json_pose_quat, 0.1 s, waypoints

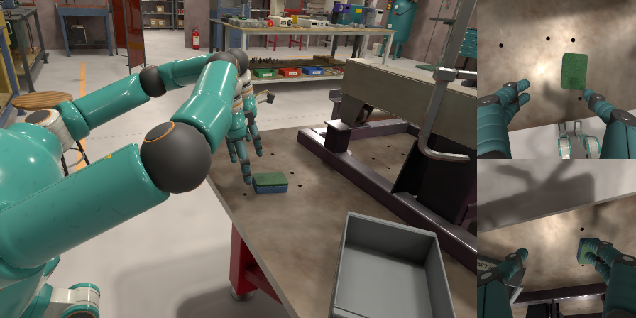R 583 -2 896, 23 -2 -97, 7 100 0, 89, tips 0 -54 145, 12 52 146, -12 52 146. L 665 146 884, 30 -3 -96, -10 -99 -1, 83, tips 0 50 146, 12 -49 147, -12 -50 147. Camera 371 -652 1268, 26 85 -46, 96 -27 5
{"right": {"position": [0.583, -0.002, 0.896], "rotation": [0.119, 0.035, 0.992, -0.006], "gripper": 0.089, "thumb": [0.000, -0.054, 0.145], "index": [0.012, 0.052, 0.146], "middle": [-0.012, 0.052, 0.146]}, "left": {"position": [0.665, 0.146, 0.884], "rotation": [0.005, 0.987, -0.051, 0.150], "gripper": 0.083, "thumb": [0.000, 0.050, 0.146], "index": [0.012, -0.049, 0.147], "middle": [-0.012, -0.050, 0.147]}}

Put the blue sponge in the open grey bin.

{"right": {"position": [0.615, 0.034, 0.877], "rotation": [0.142, 0.043, 0.989, -0.008], "gripper": 0.090, "thumb": [0.000, -0.055, 0.145], "index": [0.012, 0.053, 0.146], "middle": [-0.012, 0.053, 0.146]}, "left": {"position": [0.654, 0.188, 0.909], "rotation": [0.004, 0.987, -0.052, 0.151], "gripper": 0.082, "middle": [-0.012, -0.049, 0.147]}}
